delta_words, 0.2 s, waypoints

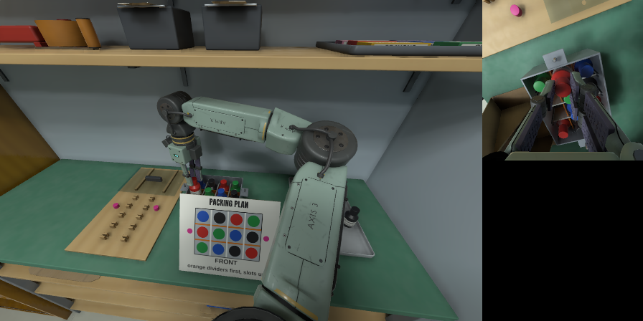R -165 394 428, 0 100 -1, 43 0 90, 22. Base. Camera 527, 0 60 80, 100 0 0

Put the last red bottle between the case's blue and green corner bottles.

R down 26 tipaway 0 close 6 B500500500
